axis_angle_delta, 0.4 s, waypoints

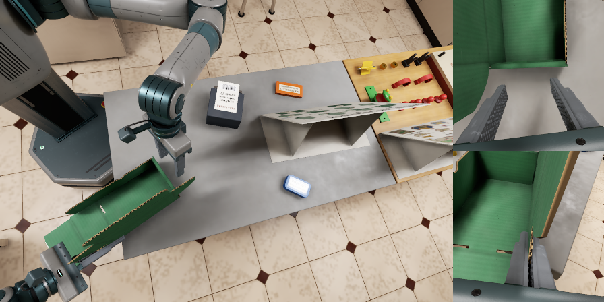R 661 -65 32, 12 83 -55, 99 -14 0, 2. L 615 182 121, 18 -18 -97, -98 5 -19, 68. Base. Camera 775 119 769, -11 30 -95, 70 70 14

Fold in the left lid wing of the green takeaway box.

right position: 0.0 0.0 -0.1; rotation: 0.82 0.57 -0.08 0.1; gripper: 0.0
left position: 5.5 5.3 1.4; rotation: -0.91 0.30 -0.27 26.3; gripper: 3.5
base: 0.0 0.0 0.0
